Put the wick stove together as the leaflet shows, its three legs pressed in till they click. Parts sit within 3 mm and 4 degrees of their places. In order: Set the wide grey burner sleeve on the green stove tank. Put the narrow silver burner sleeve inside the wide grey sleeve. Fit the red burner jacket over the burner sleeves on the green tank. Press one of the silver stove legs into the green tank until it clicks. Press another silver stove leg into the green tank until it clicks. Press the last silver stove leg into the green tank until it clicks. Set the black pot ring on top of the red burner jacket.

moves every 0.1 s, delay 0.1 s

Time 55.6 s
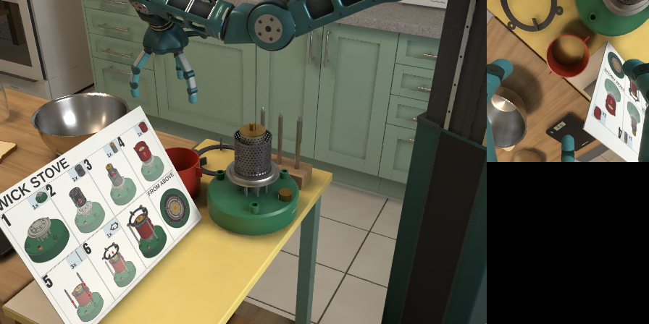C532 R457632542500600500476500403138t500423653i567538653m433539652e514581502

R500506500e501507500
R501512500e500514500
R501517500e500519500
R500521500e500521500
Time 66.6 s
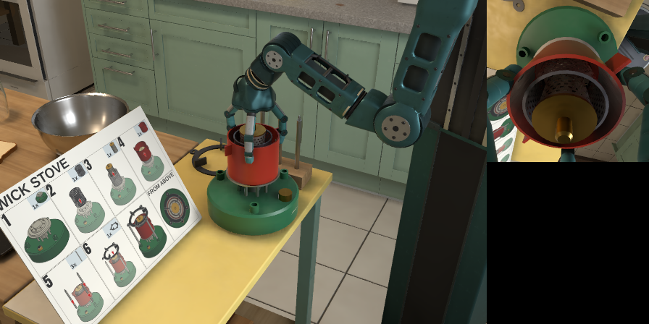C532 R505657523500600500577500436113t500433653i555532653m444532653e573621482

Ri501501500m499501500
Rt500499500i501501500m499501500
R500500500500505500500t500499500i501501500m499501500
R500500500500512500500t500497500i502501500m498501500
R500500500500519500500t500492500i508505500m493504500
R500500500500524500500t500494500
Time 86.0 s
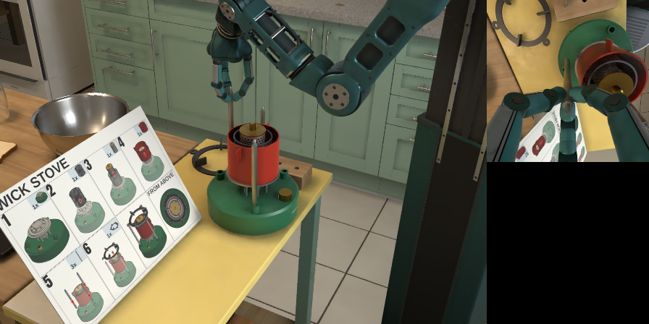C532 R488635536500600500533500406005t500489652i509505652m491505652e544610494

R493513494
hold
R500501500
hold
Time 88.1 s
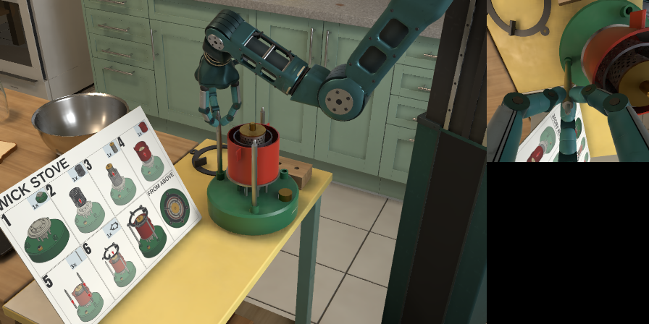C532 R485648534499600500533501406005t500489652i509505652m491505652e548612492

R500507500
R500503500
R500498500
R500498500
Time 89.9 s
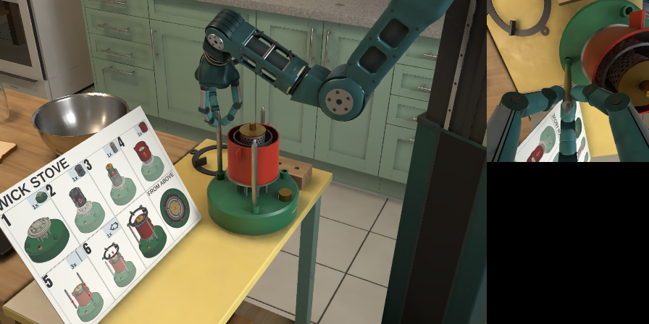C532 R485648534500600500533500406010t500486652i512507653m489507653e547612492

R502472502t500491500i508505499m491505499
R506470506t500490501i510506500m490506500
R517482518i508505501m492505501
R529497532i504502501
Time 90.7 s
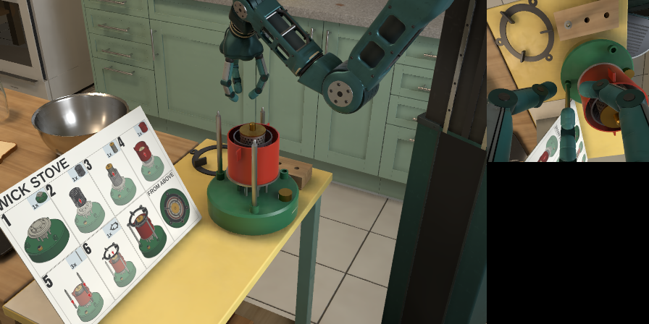C532 R503641554500600500533500406032t500476652i521512653m479512653e555613501

R523522525
R512521512
R504513504
hold
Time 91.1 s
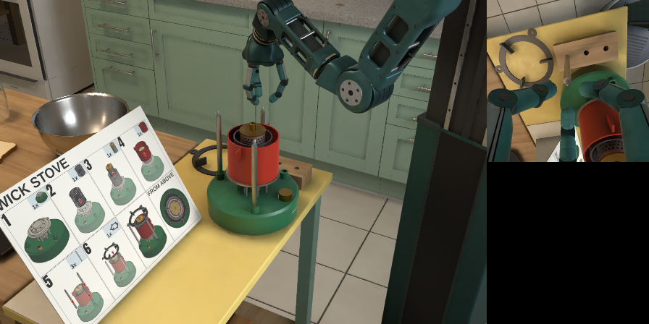C532 R511650564500600499533499406032t500476652i521512653m479512653e560614502

R500500500
hold
R500502500
R500511500
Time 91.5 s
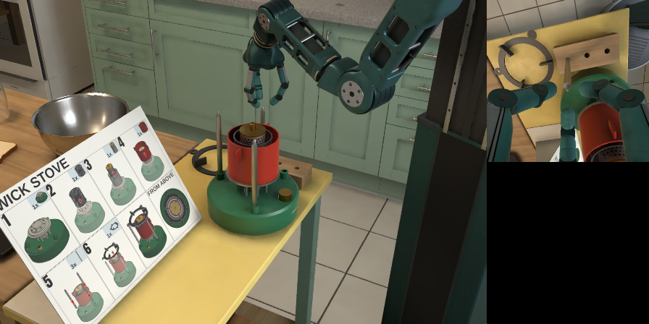C532 R511650564500600500533500406032t500476652i521512653m479512653e560614502

R500520500
R500524500
R500522500
R500513500
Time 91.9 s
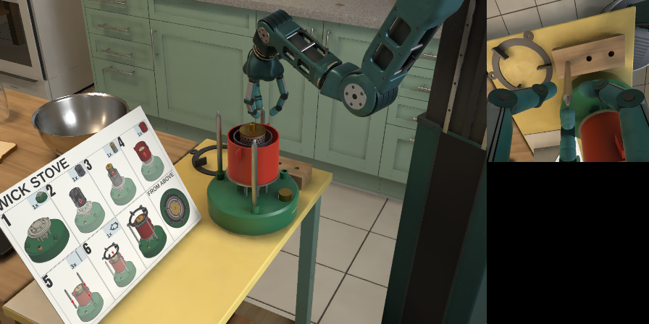C532 R511660564500600500533500406032t500476652i521512653m479512653e561615500

hold
hold
hold
Rt500505500i495497500m505497500
hold
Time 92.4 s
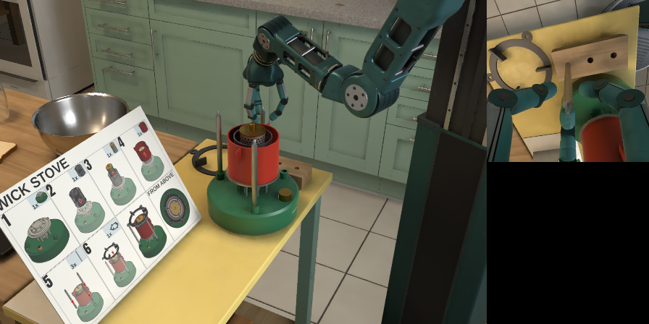C532 R511661564500600500533500406030t500477652i521512653m479512653e561616500

Rt500505500m505497500
Rt500505500i495497500m505497500
Rt500505500i495497500m505497500
Rt500505500i495497500m505497500
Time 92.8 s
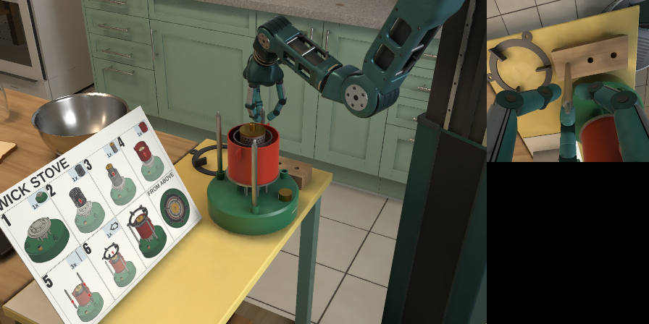C532 R511661564500600500533500406016t500484653i514508653m486508653e561616500

Rt500505500i495497500m506497500
Rt500505500i495497500m506497500
Rt500505500i495497499m503498499
Rt500507496i490494494m511494493
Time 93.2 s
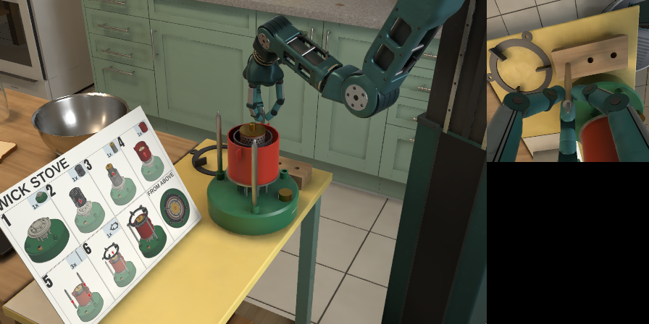C532 R511661564500600500533500406008t500488653i511506654m489506654e561616500

Rt500515491i480489486m520488485
Rt500521486i473485478m528484478
R500494500i474485480m526485480
R500485499t500519488
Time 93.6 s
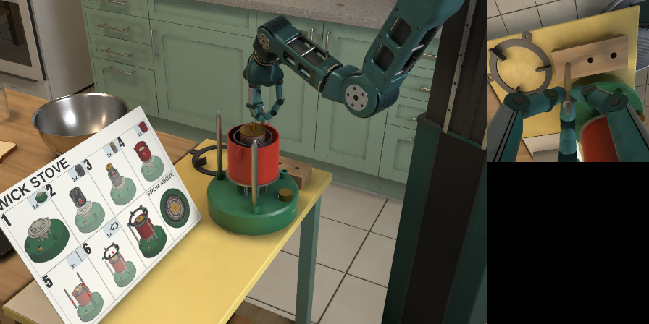C532 R511660564500600500533500406005t500489652i510506652m491505652e561616500

R500478500
R500475500500499500500
R503474494500498500500
R507473483500496500500
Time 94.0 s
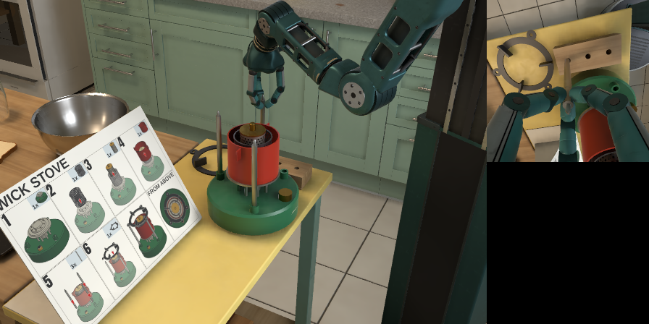C532 R512649563500600500534500406005t500489652i510505652m491505652e560615501

R513474468500494500500
R518476454500492500500
R521479449499492500500
R520482452499493499500
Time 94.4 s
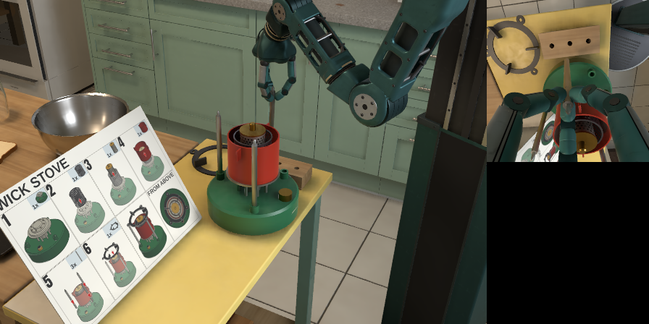C532 R519639546499600501544501410005t500489652i509505652m491505652e567619492

R515491463499495499500
R509504477499497499500
R504510489
R501506497499499500500
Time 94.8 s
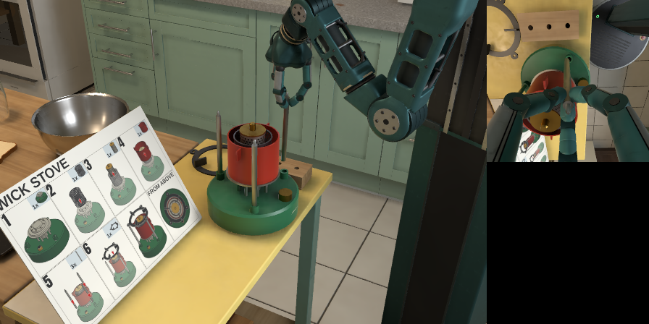C532 R524638534500600501549501413005t500489652i509505652m491505652e573621485

hold
hold
hold
R501506498
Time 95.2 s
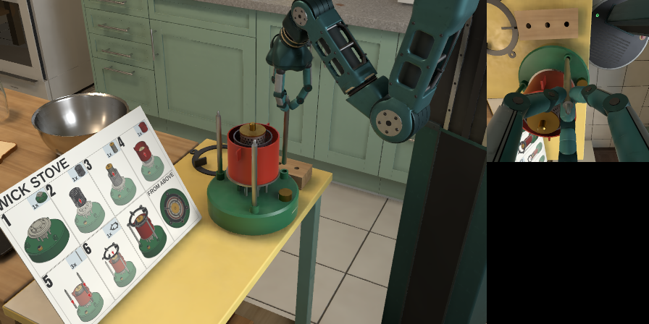C532 R524639534500600500549500413005t500489652i509505652m491505652e573621485

R501513497
R501514498
R501512499
R500507500
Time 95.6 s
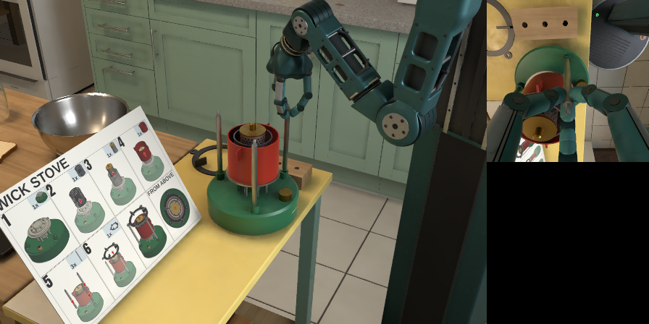C532 R524644533500600500549500413005t500489652i509505652m491505652e576622482

hold
hold
hold
R500504501
R499509503
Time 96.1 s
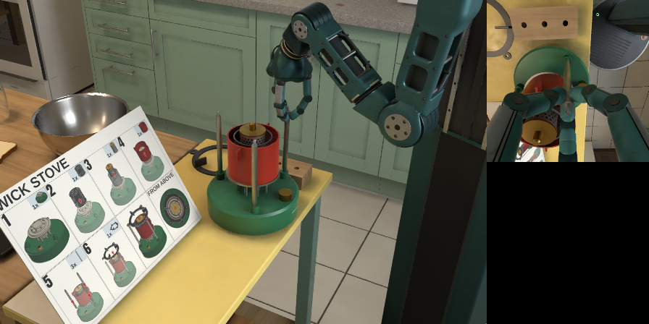C532 R524645534500600500549500413005t500489652i509505652m491505652e577622482

R499511502
R500511500
R501507500
hold
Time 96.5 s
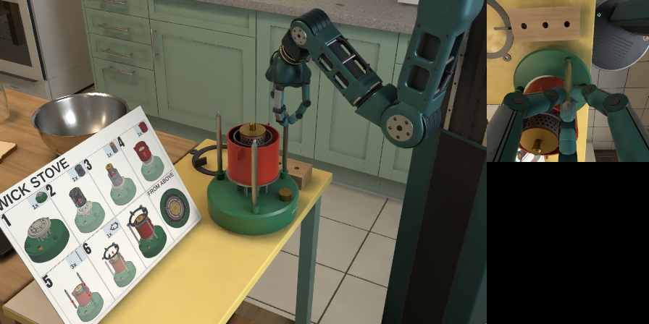C532 R524648534499600500549501413005t500489651i509505652m491505652e577622481

R501501500
R501497500
R501496500
hold
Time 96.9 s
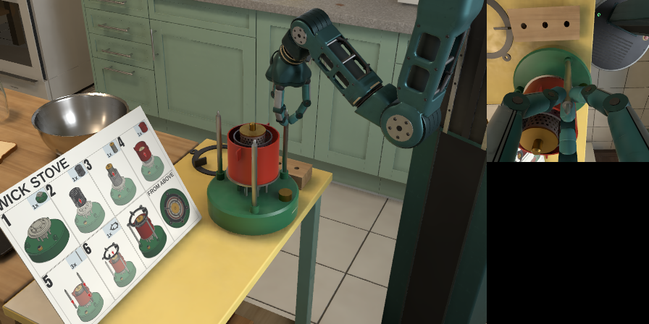C532 R524648534500600500549500413005t500489652i509505652m491505652e577622482

hold
R501499500
R501502500
hold
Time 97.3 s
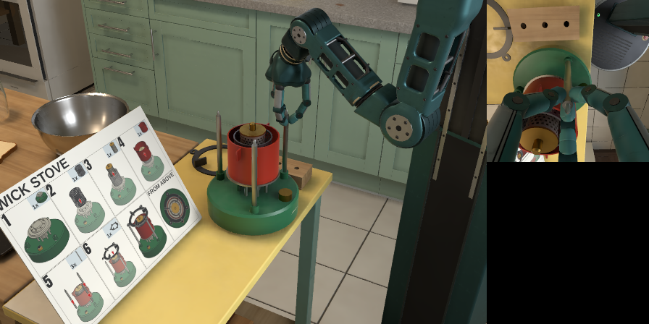C532 R524648534500600500549500413005t500489652i509505652m491505652e577622481

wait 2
Rt500510495i487492492m514492492
R501500500t500499500i499500500m501500500
R501499500i501500500m499500500
R500497500t500499500i501501500m499501500
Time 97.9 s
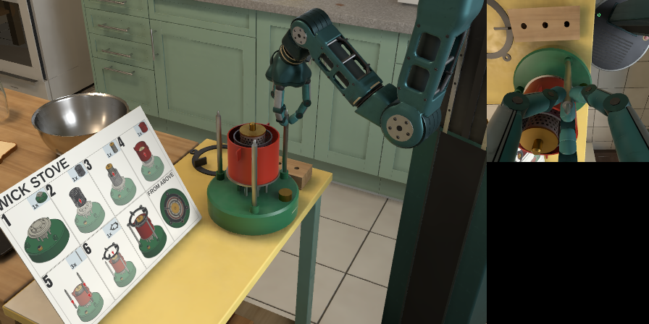C532 R524648534499600500549500413008t500487652i510506653m490506653e577622482

R500489500t500499499i501501499m499501499
R500480500500501500500t500498499i502501499m499501499
R500478500500503500500t500491500i508505500m492505499
R497481503500505500500t500485501i513507501m487507500
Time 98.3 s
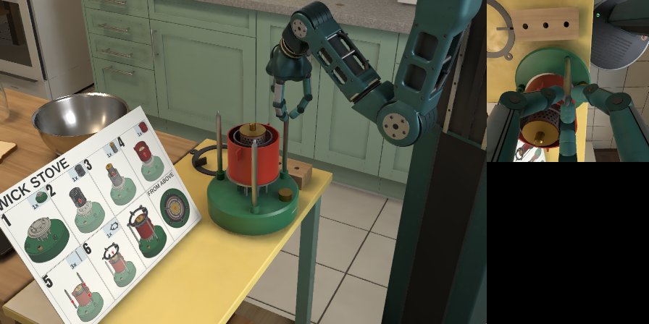C532 R524642534499600500548500412012t500485651i512507652m488507652e574621484

R489486512500511500500t500482501i516509501m484509500
R480492522500517499500t500481500i517510500m483510500
R470504533500520499500t500482500i517510500m484510500
R463517541500522500500t500482500i517510500m483510500
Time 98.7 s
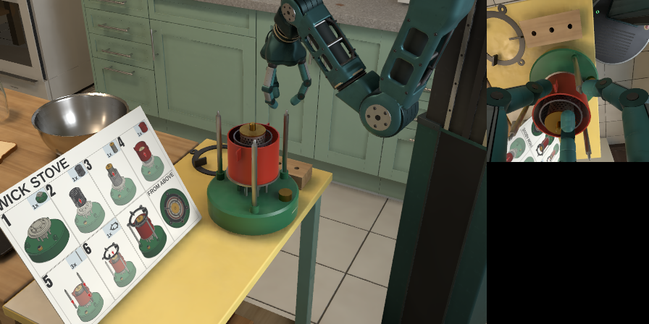C532 R518637541500600500530500405052t500464652i529517653m471517652e563618493

R460523545500522500500t500484500i515509500m485509500
R460524545500522500500t500490500
R464522540501520501500
R468521536502517501500
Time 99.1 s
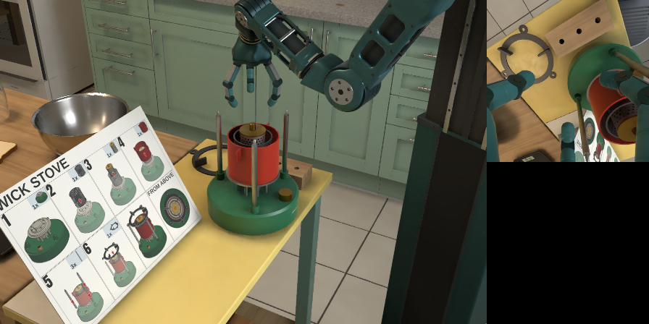C532 R500647560501600499497499400089t500446652i545526653m454526652e547608505

R473520532502514501500
R478520526501512501500
R481520521501510501500
R486521515501507501500
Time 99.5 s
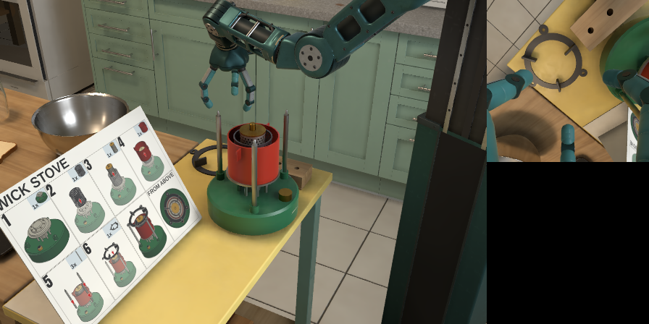C532 R489656573501600499476500403091t500446652i547527653m453527652e534594516

R492524509501504501500
R498518503501502500500
R500507500
R500501499500500501500
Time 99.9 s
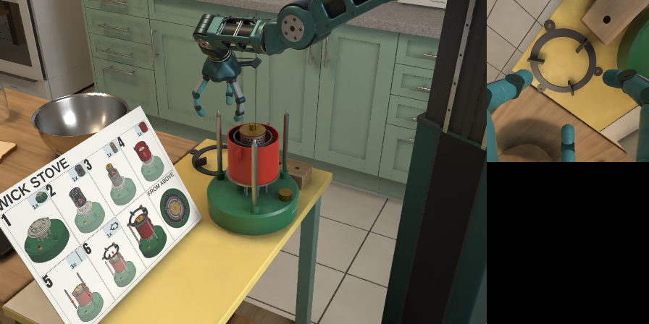C532 R486664576501600500471500404091t500446652i547527653m453527652e529587519

hold
R500500500
hold
hold
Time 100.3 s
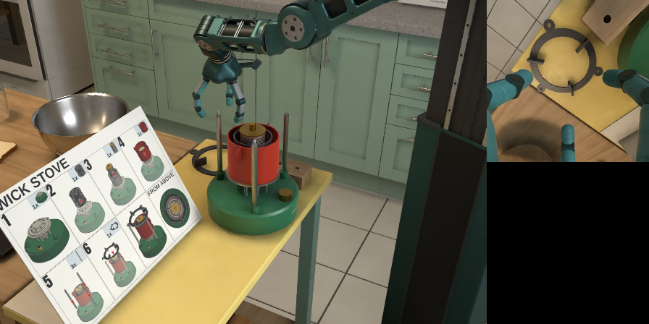C532 R486664576500600500471500404091t500446652i547527653m453527652e530587519

R500503500e499501500
R500509500e499507501
R500516500e499515500
R500523500e498517501
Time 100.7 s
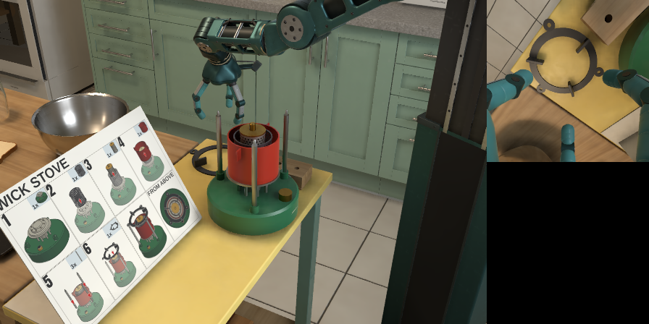C532 R486667576500600500471500404091t500446652i547527653m453527652e530590520

R500526500e497515502
R500522500e498516501
R500519500e499518500
R500518500e500520500
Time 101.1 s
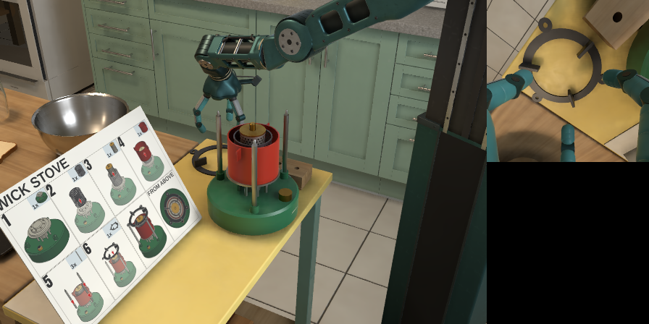C532 R486677576500600500471500404091t500446652i547527653m453527652e529597520

R500518500e500521499
R500518500e500521499
R500518500e501521499
R500515500e502524498
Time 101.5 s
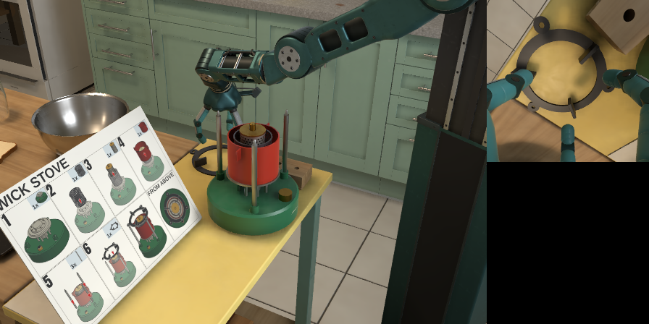C532 R486686576500600500471500404091t500446652i547527653m453527652e529607520

R500508500e502519498
hold
hold
hold
